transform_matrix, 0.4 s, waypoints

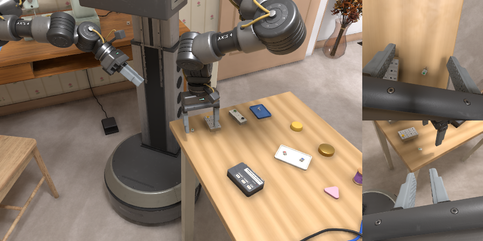R 290 142 165, -3 80 -60, 90 29 33, 23. L 302 369 57, 16 15 -98, 60 -80 -2, 86. Camera 1016 612 714, -70 -31 -64, -40 92 0
right matrix: -0.439 0.898 -0.034 0.290 0.530 0.289 0.797 0.142 0.726 0.332 -0.603 0.165; gripper: 0.023
left matrix: 0.784 0.599 0.160 0.302 0.582 -0.800 0.145 0.369 0.215 -0.021 -0.976 0.057; gripper: 0.086

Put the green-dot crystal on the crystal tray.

right matrix: -0.436 0.899 -0.043 0.292 0.531 0.296 0.794 0.124 0.726 0.323 -0.607 0.175
left matrix: 0.858 0.505 0.093 0.275 0.502 -0.863 0.050 0.327 0.106 0.004 -0.994 0.055
